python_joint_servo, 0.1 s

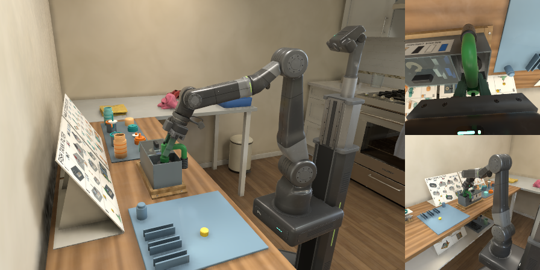R joints 15 19 83 6 52 -13, 562 -187 152, 44 -4 -90, 8 100 0, 23. Torso joints 340. Base. Camera 908 745 573, -45 -83 -34, -88 47 3
arm.servo_j([0.268, 0.336, 1.445, 0.101, 0.909, -0.231])
arm.gripper.move(0.023)
torso.move(0.340)
base.move(0.000, 0.000, 0.000)

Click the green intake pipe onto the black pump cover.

arm.servo_j([0.269, 0.329, 1.452, 0.104, 0.895, -0.235])
arm.gripper.move(0.042)
